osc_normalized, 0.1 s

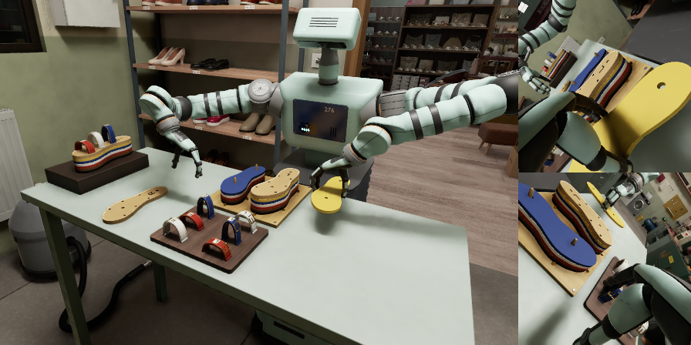R 501 -254 110, 4 -3 -100, 1 100 -3, 80, tips 13 -7 104, 18 85 106, 4 86 106. L 347 124 79, 5 0 -100, 0 100 0, 64, tips 12 0 104, 18 -75 105, 3 -78 105. Base. Camera 1148 336 473, -81 -44 -40, -49 87 3

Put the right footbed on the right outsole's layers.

[0.088, -0.112, -0.024, 0.012, 0.003, -0.007, -0.98, 0.000, 0.000, 0.000, 0.000, 0.000, 0.000, 0.000, 0.000, 0.000, 0.002, -0.137, 0.025, 0.000, 0.000, 0.000, -0.22, 0.000, 0.000, 0.000, 0.000, 0.000, 0.000, 0.000, 0.000, 0.000, 0.000, 0.000, 0.000]
